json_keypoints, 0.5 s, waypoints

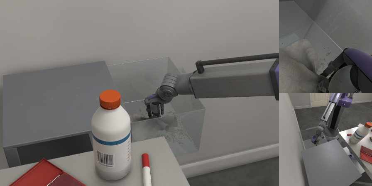R 783 -44 22, -9 8 -99, 83 -55 -12, 0, tips 18 42 120, 21 57 122, 3 47 122, -12 47 119, -28 49 106. Camera 282 907 942, 41 -69 -60, -85 -52 1
{"arm": {"points": [793.9, -53.9, 140.8, 774.7, -38.5, 22.9, 791.3, -49.5, 20.5], "thumb": [17.5, 41.7, 119.9], "index": [21.1, 56.9, 121.6], "middle": [3.4, 46.9, 122.2], "ring": [-12.2, 47.4, 119.2], "little": [-28.0, 49.4, 105.8]}}

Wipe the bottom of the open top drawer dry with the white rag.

{"arm": {"points": [847.3, -78.7, 140.0, 831.7, -65.9, 21.3, 848.2, -77.1, 19.6], "thumb": [22.0, 77.6, 95.0], "index": [19.1, 32.4, 110.2], "middle": [6.0, 34.3, 114.8]}}
